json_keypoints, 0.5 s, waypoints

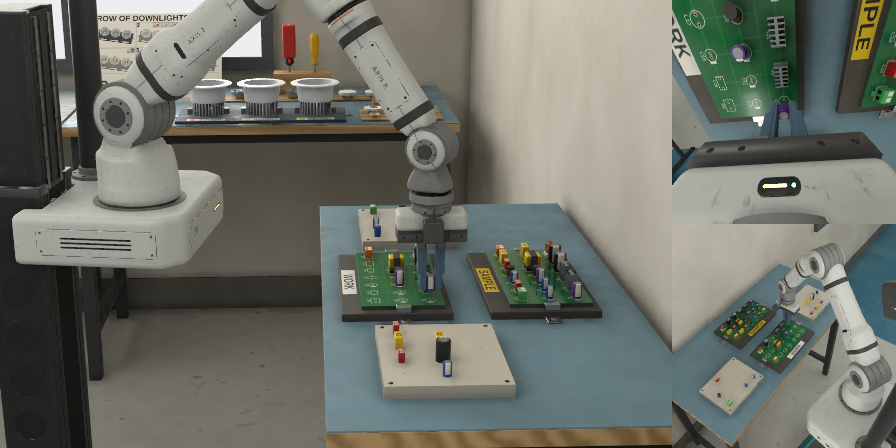R 589 -149 54, 1 -1 -100, 99 16 0, 14. Base. Camera 670 -1866 680, -13 95 -29, 99 13 -1
{"arm": {"points": [588.2, -148.1, 174.0, 572.0, -151.6, 53.9, 605.9, -146.2, 54.1]}, "base": [0.0, 0.0, 0.000]}

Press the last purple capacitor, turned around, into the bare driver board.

{"arm": {"points": [588.2, -148.1, 158.0, 578.9, -150.4, 37.9, 599.0, -147.4, 38.0]}, "base": [0.4, 0.0, 0.000]}
